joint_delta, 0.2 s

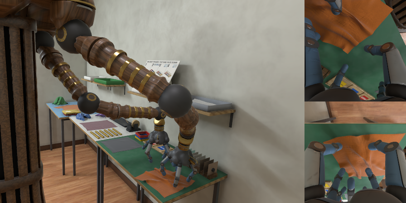R joints 67 66 -120 91 73 -56 -98, 589 -360 36, 2 20 -98, -64 76 14, 112, tips 0 -66 179, 66 0 178, 0 66 179, -66 0 179. L joints -74 48 76 66 -45 -84 8, 610 -181 65, -1 -1 -100, -100 3 1, 80, tips 0 50 179, 144 0 160, 0 -49 179, -146 0 158. Torso joints 461. Base. Camera -210 -1042 627, 65 74 -17, 76 -65 5

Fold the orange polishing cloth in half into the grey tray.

R501501500502500499501493t500506500i495500500m500495500r506500500 L501502501497497501511493t500494500i502500498m500506500r499500500 B500500500
